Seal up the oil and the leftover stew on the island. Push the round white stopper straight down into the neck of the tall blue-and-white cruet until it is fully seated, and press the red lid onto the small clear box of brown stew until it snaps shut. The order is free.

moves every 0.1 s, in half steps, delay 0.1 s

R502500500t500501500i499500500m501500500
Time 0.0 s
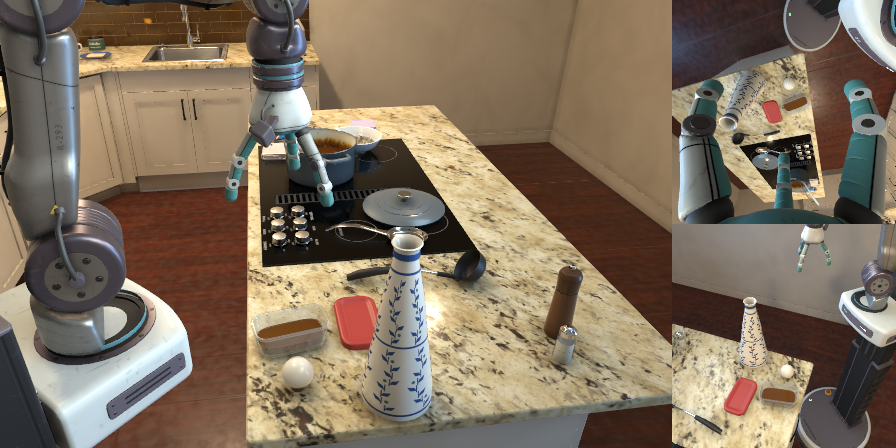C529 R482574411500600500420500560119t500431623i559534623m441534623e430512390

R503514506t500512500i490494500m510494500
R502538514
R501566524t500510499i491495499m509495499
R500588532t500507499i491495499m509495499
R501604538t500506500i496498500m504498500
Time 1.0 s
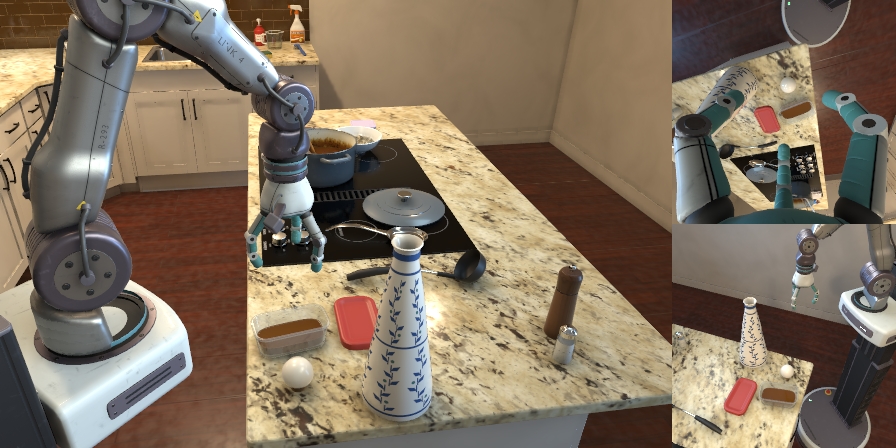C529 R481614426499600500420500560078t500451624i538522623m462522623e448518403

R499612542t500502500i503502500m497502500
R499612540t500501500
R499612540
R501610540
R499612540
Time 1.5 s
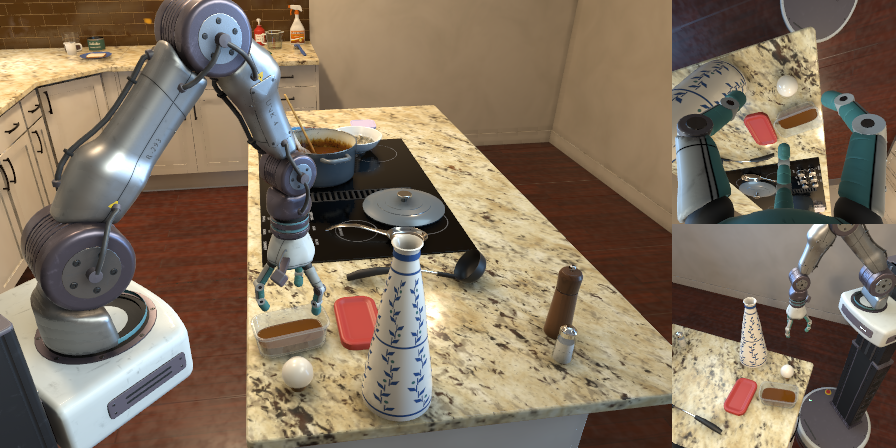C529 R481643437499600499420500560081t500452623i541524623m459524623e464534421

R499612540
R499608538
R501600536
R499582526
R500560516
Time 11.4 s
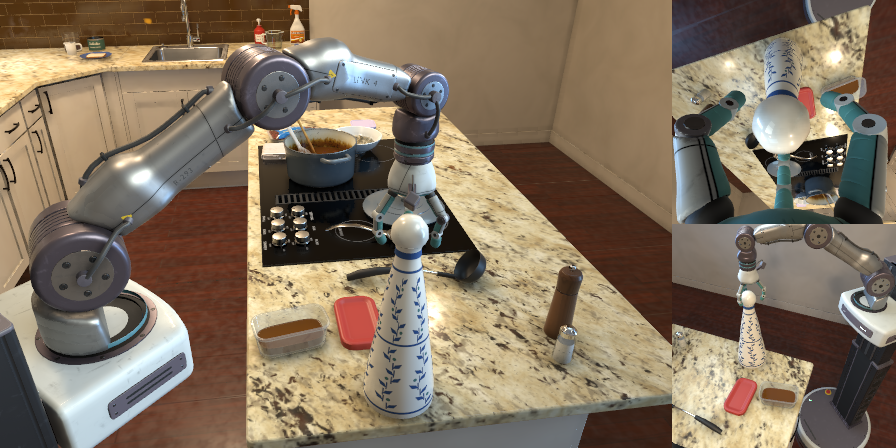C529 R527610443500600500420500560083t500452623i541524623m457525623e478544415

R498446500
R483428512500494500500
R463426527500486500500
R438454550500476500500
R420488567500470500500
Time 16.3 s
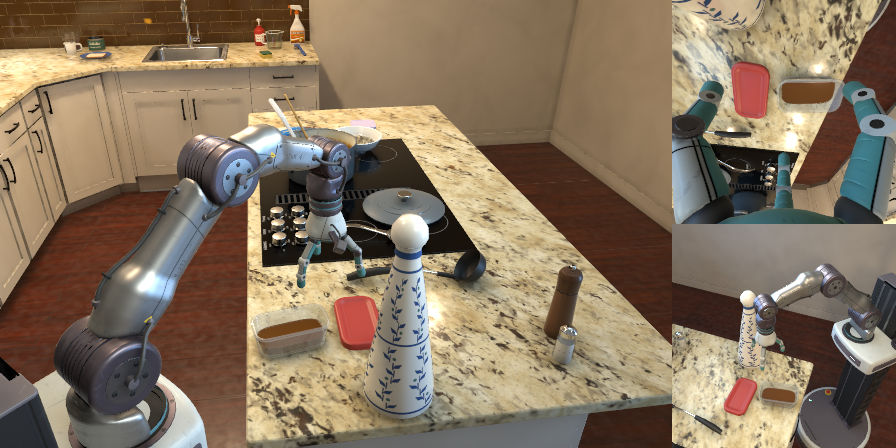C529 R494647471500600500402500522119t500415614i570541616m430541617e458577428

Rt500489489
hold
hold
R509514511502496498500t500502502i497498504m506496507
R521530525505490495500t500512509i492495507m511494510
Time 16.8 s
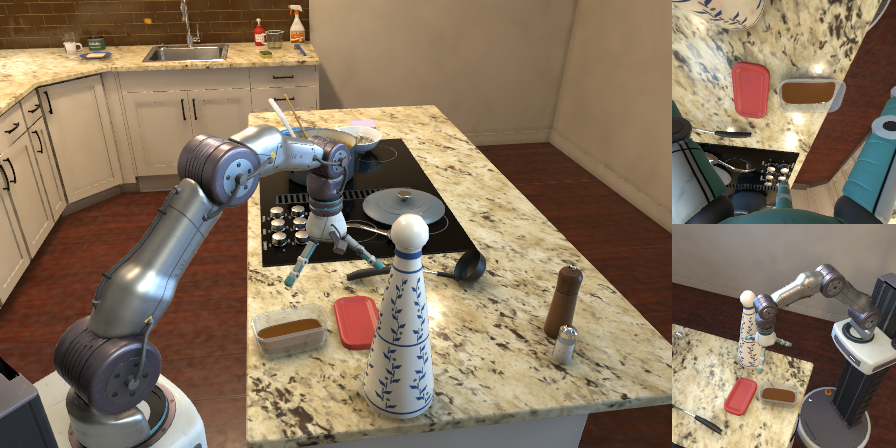C529 R494647472500600500402500521119t500400600i585549603m414550602e459578428

R534550542509480493500t500512509i492496507m509495509
R539562551511472489500t500506503i491495506m507496505
R544570559514466486500t500497495i491495507m508495506
R546572561514462482500t500498496i495497504m503498502
R548572562516462480500t500506503i496498503m503498501
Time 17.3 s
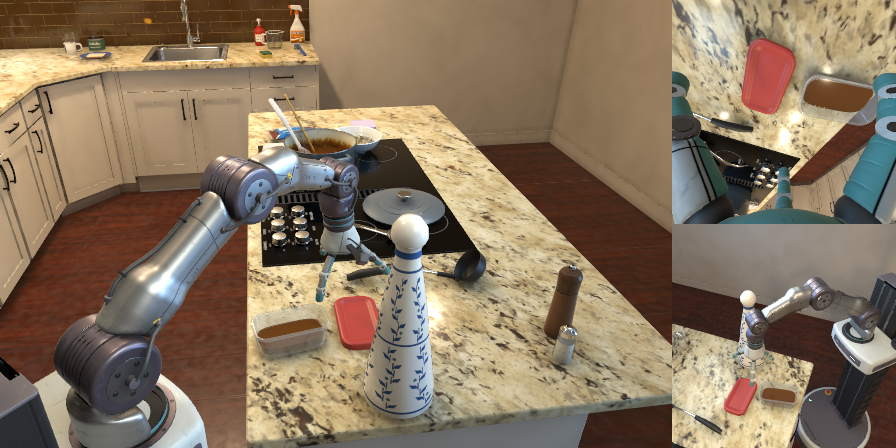C529 R504663485508599510400509497119t500411610i572542614m427542614e465591436

R549570564514462480500t500508506i497499502m502499502
R546566559512466480500m503498502
R539562549510472483500t500502501i496498502m503498502
R526550533508482487500t500507503i489494505m511493506
R516538518505490491500t500501501i501500500m501500500
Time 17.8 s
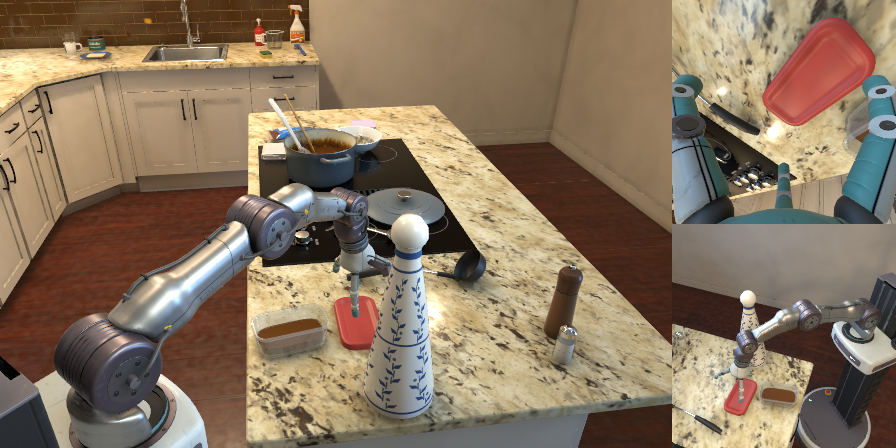C529 R514679500518596522407524473119t500420616i566538618m432539617e469611443

R507522507503494496500m498501499
R504510501
hold
hold
hold
R500516498
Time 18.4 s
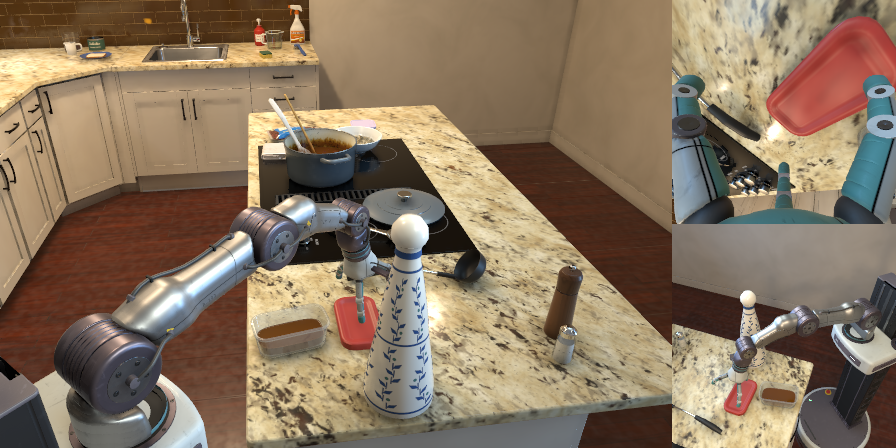C529 R515682501519595524408526471119t500420616i570540616m431540616e470614443

R500534498
R500542498
R502536498
R499528496
R499520496
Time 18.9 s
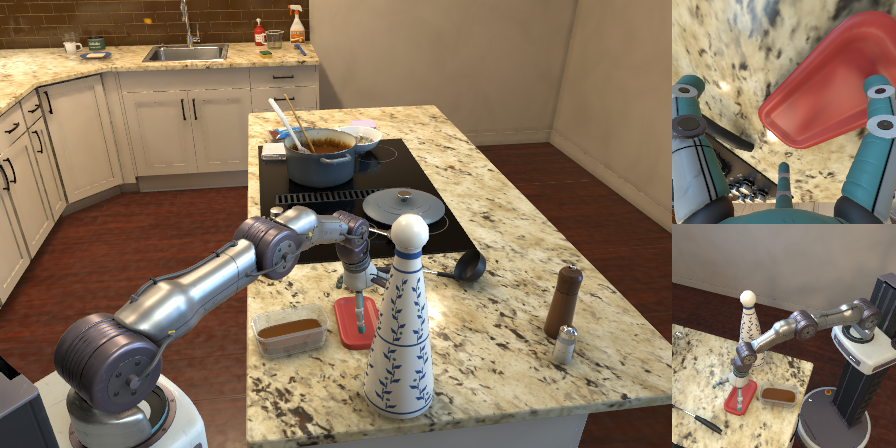C529 R515691501519595524408526471119t500420616i570540616m431540616e470620444

R500512498
R501506494
R501506480
R501504464502500498500i499500500
R502504453502500498500
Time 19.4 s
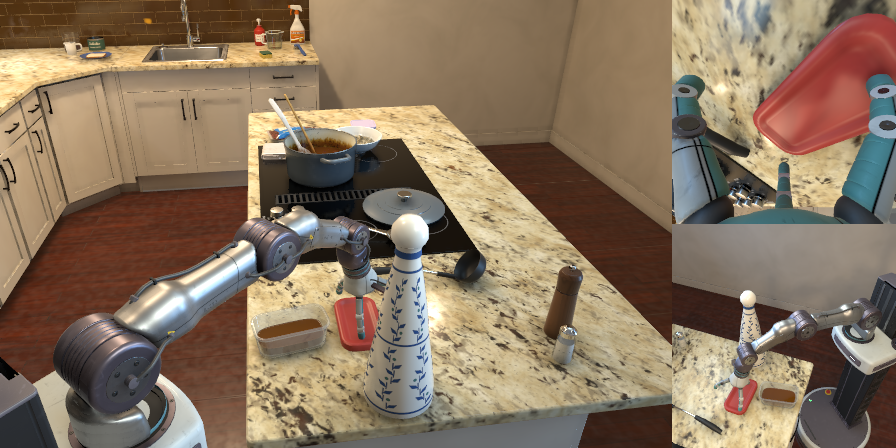C529 R515692498519595523408526470119t500420616i571541615m431540616e471616443

R502504449500500498500i497499501
R500504454
R499504462502500498500
R499504476
R498502488502502500500
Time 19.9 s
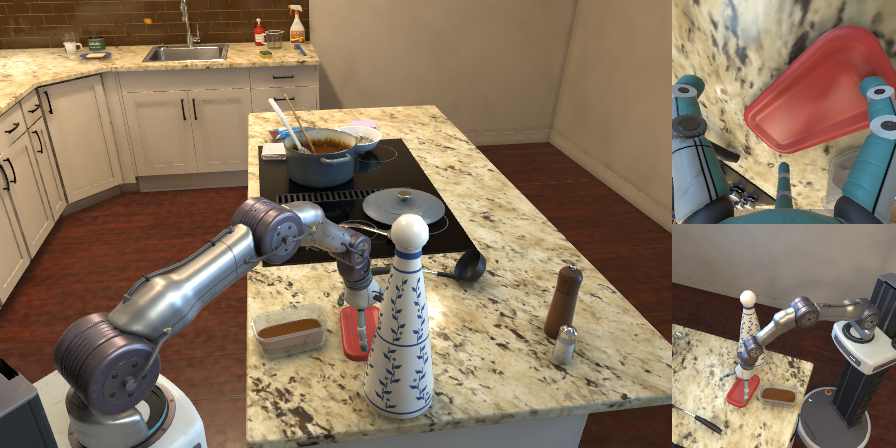C529 R516692488521595522408527470119t500419616i567538617m431540616e472607439

R491492491502504502500i503502499
R485480492502508504500
R479478493495510509500
R479488491488512518500
R479496491483514522500
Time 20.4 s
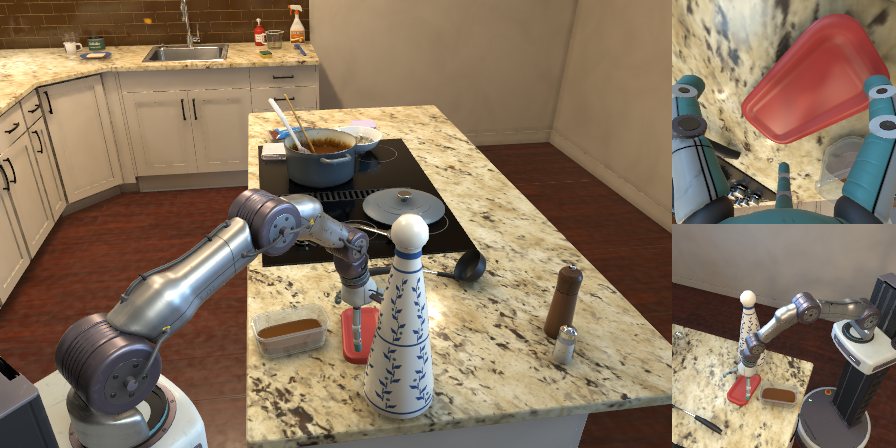C529 R513689486516597517405520476119t500420616i570540616m431540616e471605438

R481500490481516523500
R480504488480514521500
R480506488482512518500
R487506490487508512500
R493502493493504507500
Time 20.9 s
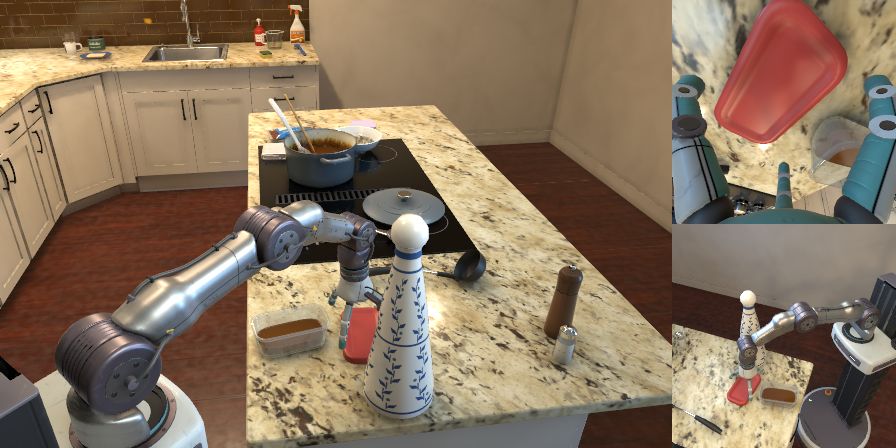C529 R508690483501600501401501485119t500420616i570540616m431540616e472614441

hold
R500500498
hold
hold
hold
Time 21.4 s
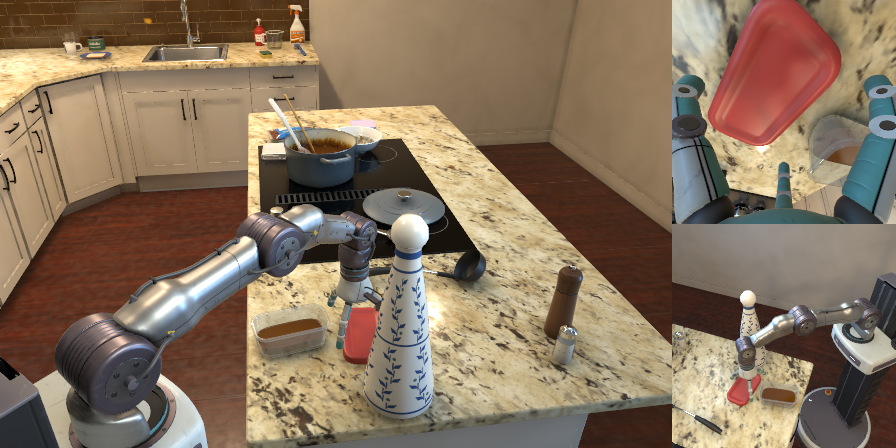C529 R508690483500600500401500486119t500420616i570540616m431540616e472616442

R506506499500510500500
R510516503502518500500
R508528503502516500500
R504532501502510500500
R502530500
R500524498
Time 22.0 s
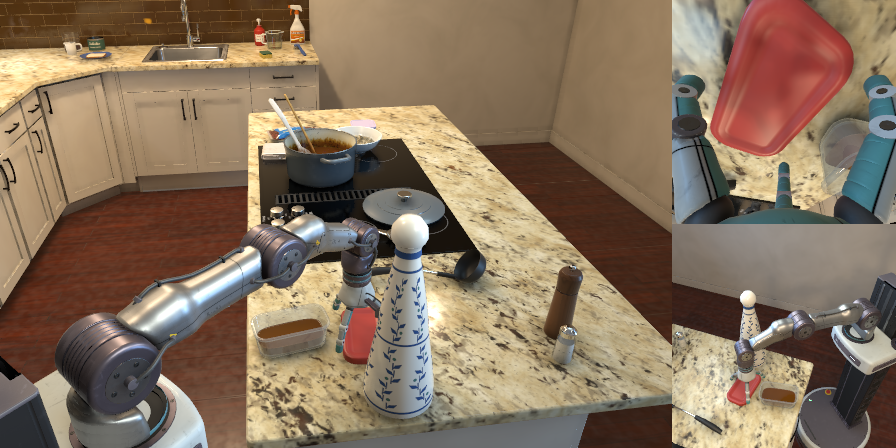C529 R509696484500600500400500496119t500420616i570540616m431540616e473624442

R500514498
hold
hold
Rt500507504i494497504m505497503
Rt500513507i489494507m510494507
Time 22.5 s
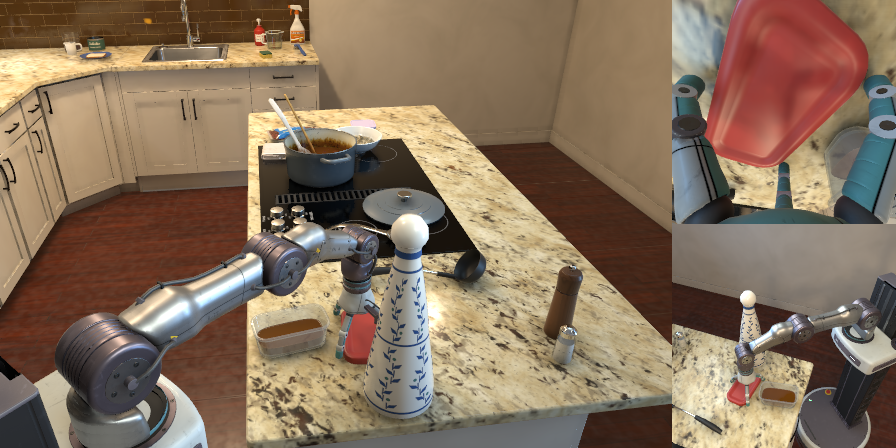C529 R509699484500600500400500496119t500420616i570540616m431540616e473626442

Rt500513506i489494507
Rt500509503i490494504m509495504
Rt500502500i495497502m504498502
Rt500511503i479488506m520489506
Rt500524505i464479505m535480505
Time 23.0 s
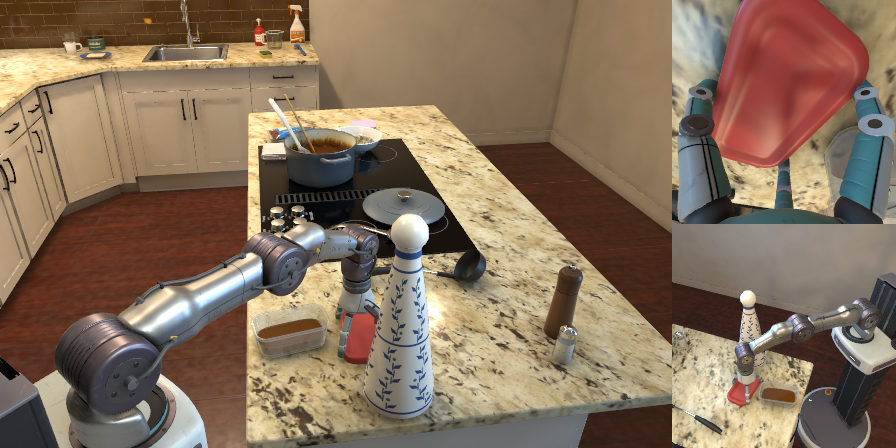C529 R509699484500600500400500496119t500430621i560535622m440535622e473626442

Rt500529505i459476503m541476503
Rt500530505m539477503
Rt500527505i465479504m534479504
Rt500525505i468481504m531481504
Rt500523505i471482505m528483505
Rt500521505i474483505m525484505
Rt500520505i476484505m523485505
Rt500529505i466478504m533479504
Rt500531505i464476503m535477503
R499486496t500532505i463475503m536476503
R501462496i463475503m536476503
R502434498502512498500t500531505i464475503m535476503
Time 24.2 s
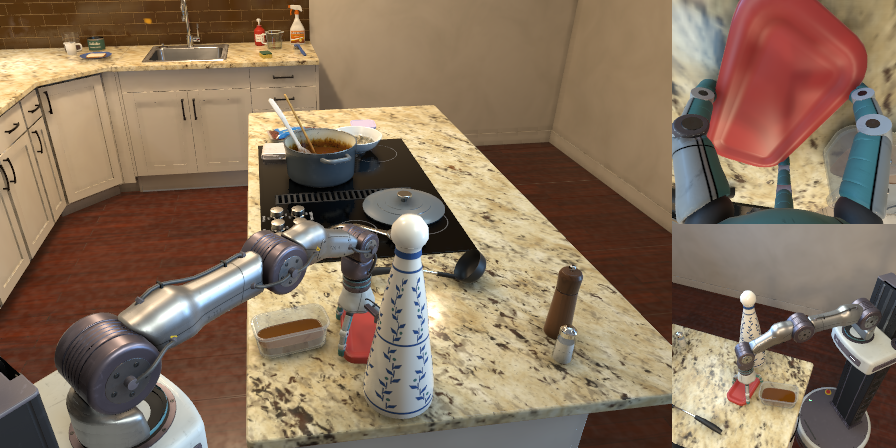C529 R509696484500600500400500496119t500430622i558534622m442534623e473623442

R502412500504534498500i464475503m535475503
R498402498506550497500i464474503m535475503
R487406496508558497500i464474503m535475503
R471422492510560497500i464474503m535475503
R450444488510562499500i465474503m534475503
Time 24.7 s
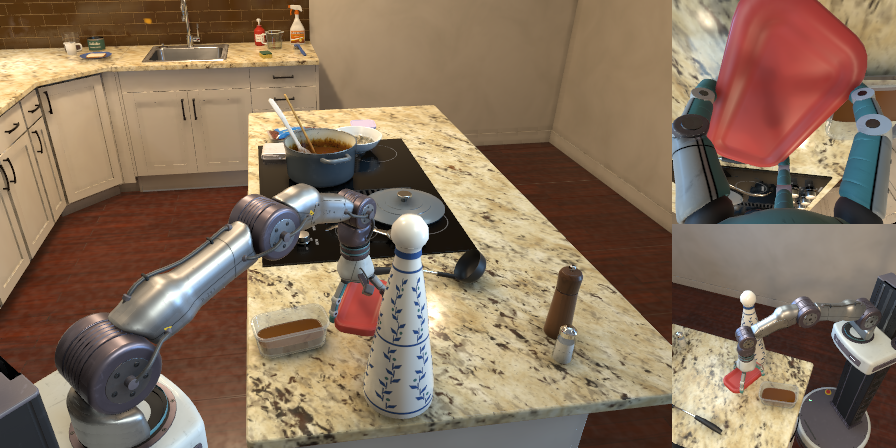C529 R507674484504600505407502536119t500430622i558534622m442534623e469601439

R434466486510562501500i465473503m534474503
R426486485510560501500i465473503m534474503
R420502486512560502500t500532505i465473503m534474503
R416512489513562504500i466473503m533474503
R414516491513560504500i466473503m533474503
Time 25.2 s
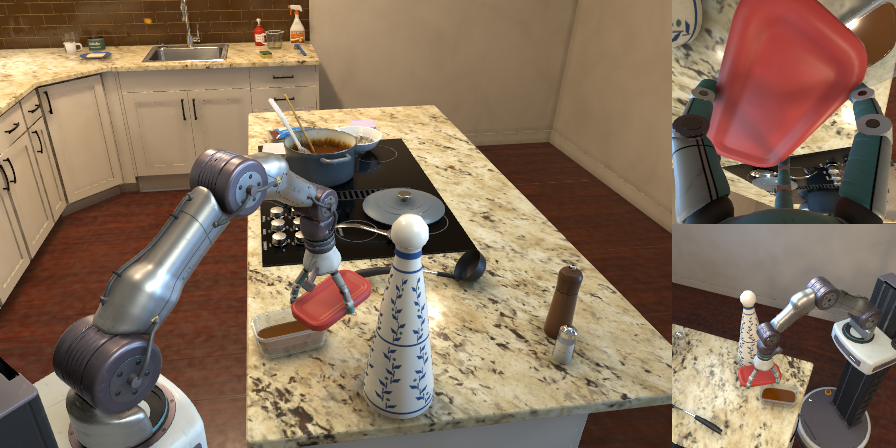C529 R489671482508599512439496579119t500430622i559534622m442534623e457583435

R413518495513554506500i466473503m533474503
R423518498511542507500i466473503m533474503
R444520501507526505500i466473503m533474503
R466516502504514503500i467472503m532474503
R482510502i467472503m532474503
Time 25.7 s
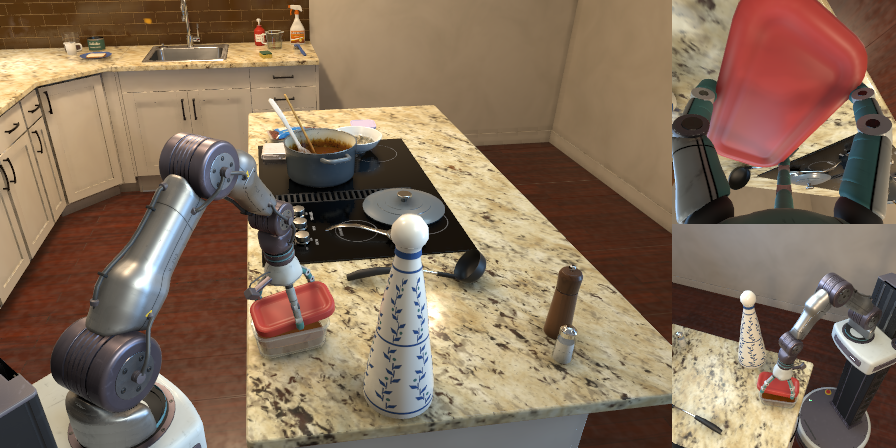C529 R473676482509598517467487593119t500430622i559534622m442534623e450579436

Ri467472503m532474503
R498500498i467472503m531474503
Rt500533505i467472503m531473503
Ri468472503m531473503
Ri468472503m531473503
R502500498i468472503m530473503
R501506496i468472503m530473503
R501514494i469472503m530473503
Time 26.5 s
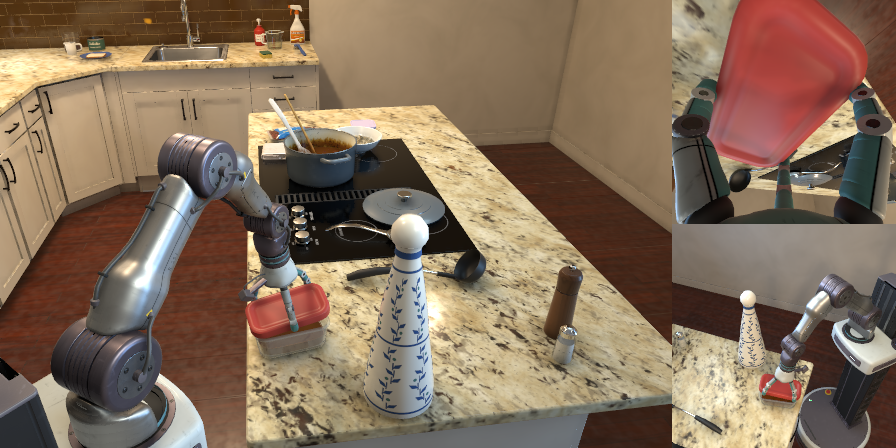C529 R471676482509598517467486593119t500430622i559534622m442534623e449579436

R501516494498502500500i469472503m530473503
R501516496i469472503m529473503
R504510501500502500500i469472503m529473503
R507506507500502500500t500534505i470472503m529473503
R509508509495504505500i470472503m529473503
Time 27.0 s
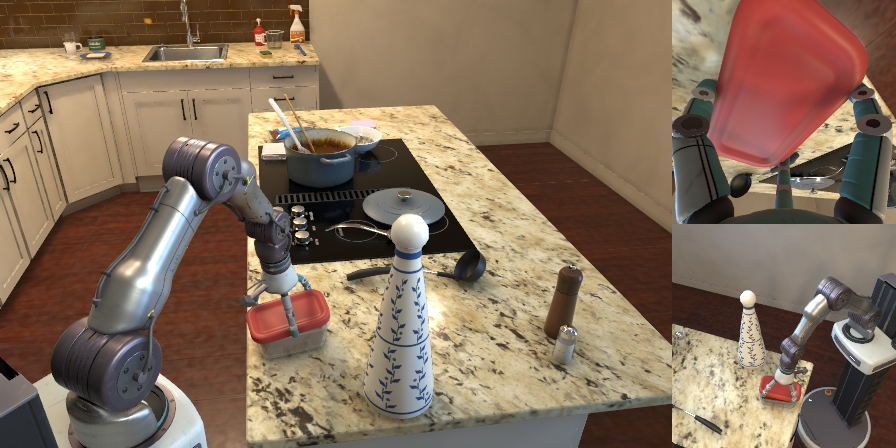C529 R472680482509598517468487594119t500430622i559534622m442534622e450582438

R509514507489502507500i470472503m529473503
R509516507485500508500i470472503m528473503
R509514505485500508500i470472503m528473503
R508514503485500508500i471471503m528473503
R506512501487500508500i471471503m527473503
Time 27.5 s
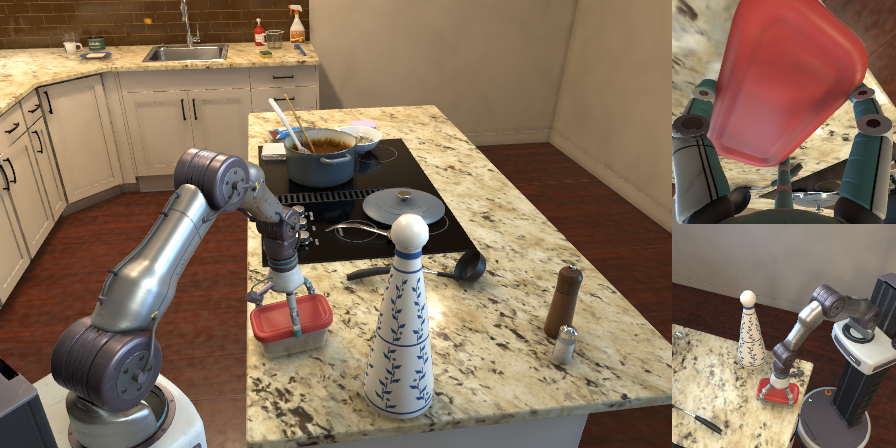C529 R474684484503600505470496595119t500430622i559534622m442534622e453590443

R502508500491500505500i471471504m527473504
Ri472472504m527473504
Ri472472504m526473504
Ri472472504m526473504
Ri473472504m526473504
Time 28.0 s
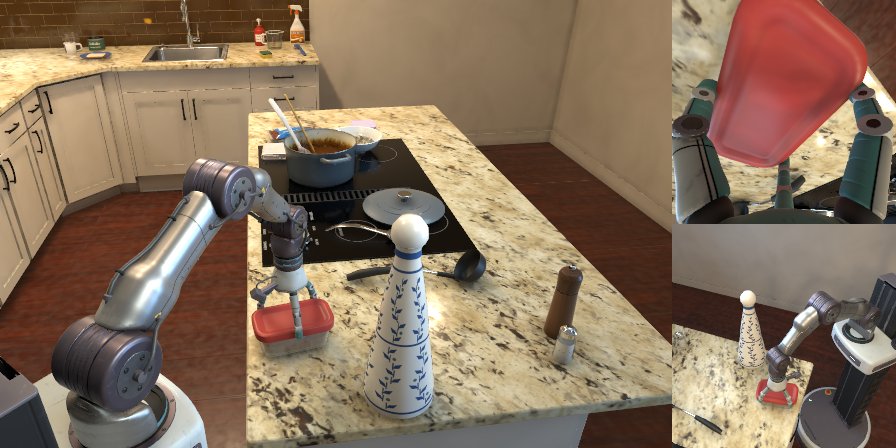C529 R474685484500600500470500595119t500430622i559534622m441534622e454592444

Ri473472504m525473504
Ri473472504m525473504
R502502498i474472504m525473504
R502510498i474472504m525473504
R501516496i474472504m524473504
R499520496i474472504m524473504
R499524496i474472504m524473504
Rt500527504i460477503m539477503
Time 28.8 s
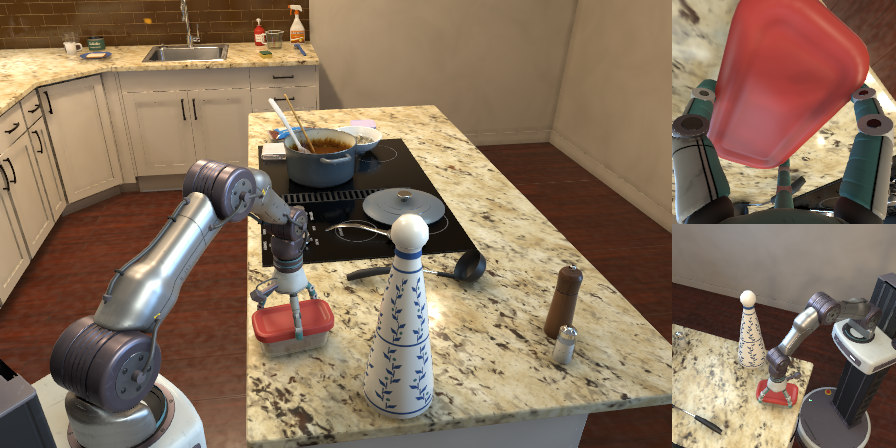C529 R474686484500600500470500595119t500431622i559534622m441534622e454594445

hold
Rt500527505i462478504m538478504
Rt500526505i463479504m536479504
R501516496t500518505i473484505m527485505
R501510496t500506502i491495503m509495503
R501504496t500499500i501500500m499500500
R501504496t500497500i502501500m497501500
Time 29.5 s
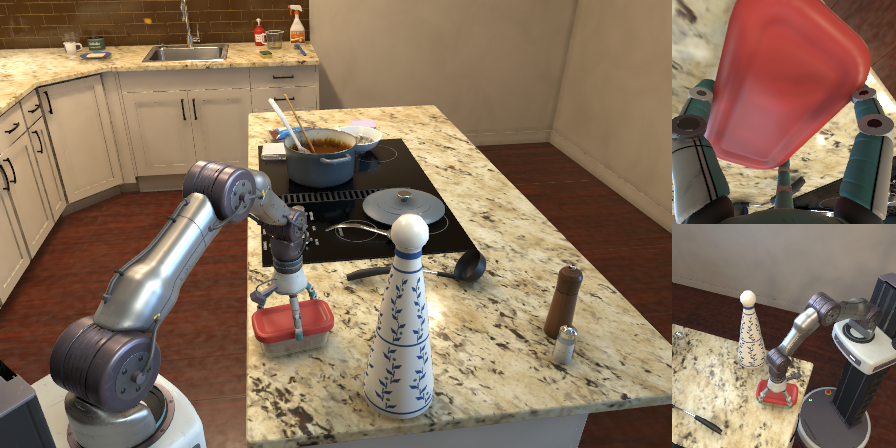C529 R474686484500600500470500595119t500429621i559534622m440534621e454593445

Rt500496499i503502499m496502499
Rt500493496i507504496m493504496
Rt500495497
Rt500498499m497502498
R500498498t500501501i501500500m500500501
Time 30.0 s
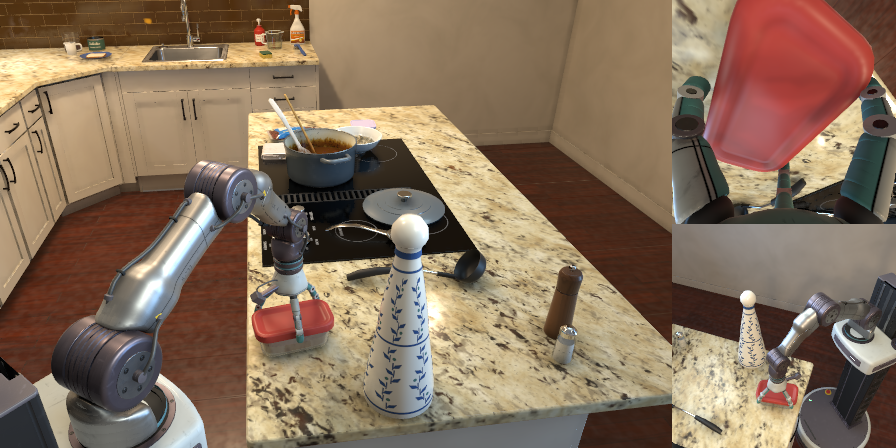C529 R474687484500600500470500595119t500421617i567539618m433539618e454594445

Rt500502501i499499501m501499501
R500494498t500502501
R500476498
R499452496
R496426486
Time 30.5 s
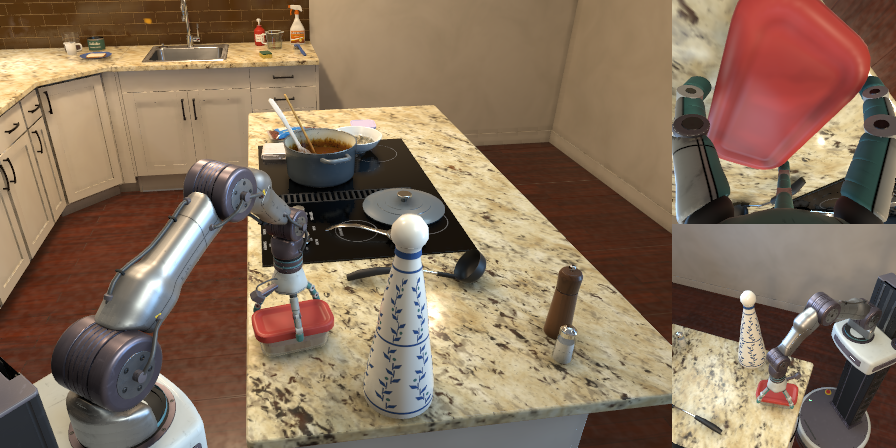C529 R474684484500600500470500595119t500424619i567538618m434538619e454591443

R491412477
R484410466
R481420460
R483438464
R489458475
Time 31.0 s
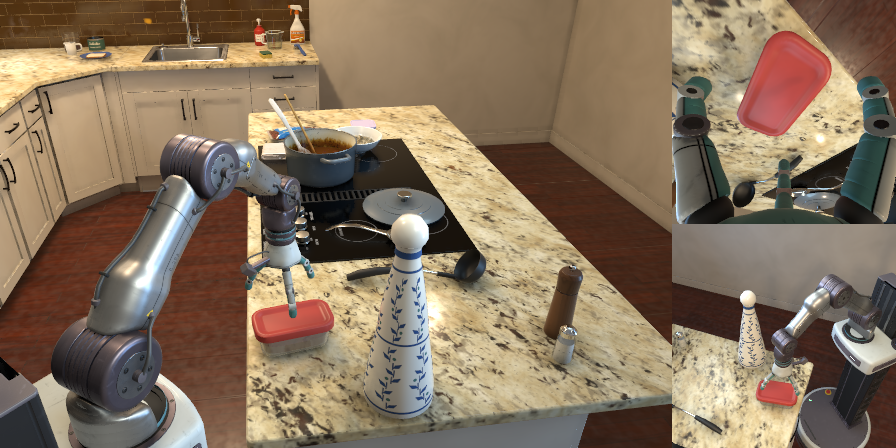C529 R471664478500600500470500595119t500424619i567538618m434538619e448576433

R494476487
R497490492
hold
hold
R502498498
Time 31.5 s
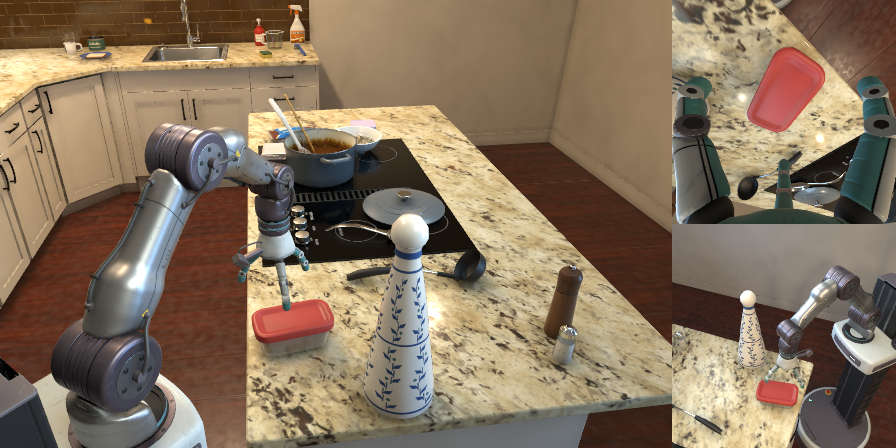C529 R469660475500600500470500595119t500424619i567538618m434538619e447574431

hold
hold
hold
hold
hold
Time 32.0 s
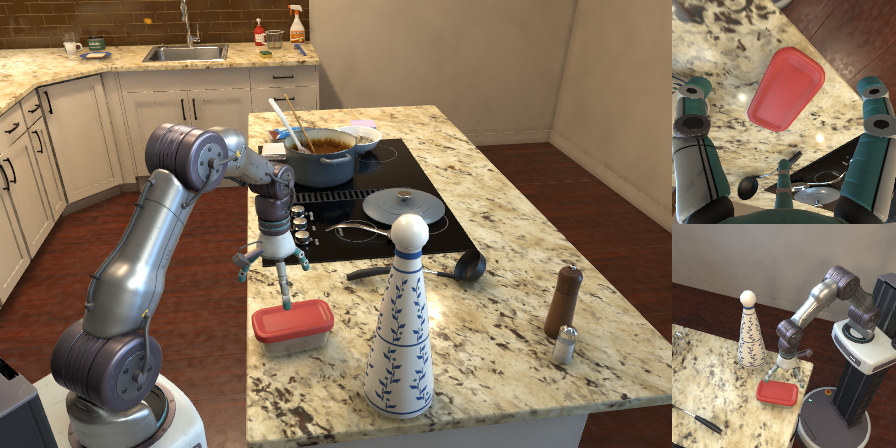C529 R469659475500600500470500595119t500424619i567538618m434538619e447574431

hold
hold
hold
hold
hold
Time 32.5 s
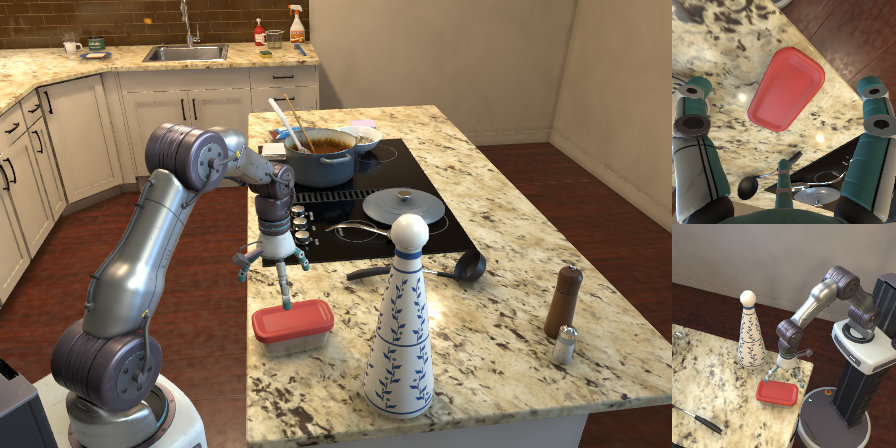C529 R469659475500600500470500595119t500424619i567538618m434538619e447574431

done
